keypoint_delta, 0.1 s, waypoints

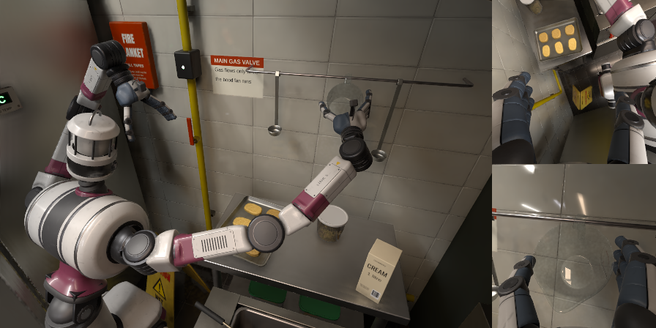R 319 302 838, 12 -29 95, 97 -18 -17, 125, tips 0 -72 145, 23 70 147, 0 70 147, -23 70 147. L -312 355 791, 40 91 -15, -67 17 -73, 126, tips 0 76 145, 23 -74 147, 0 -74 147, -23 -74 147. Camera 1630, -1 54 84, 100 1 0

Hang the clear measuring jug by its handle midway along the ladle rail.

R500499500496504501504498499t500499500i500499500m500499500r500500500 L499500500501500501502499500
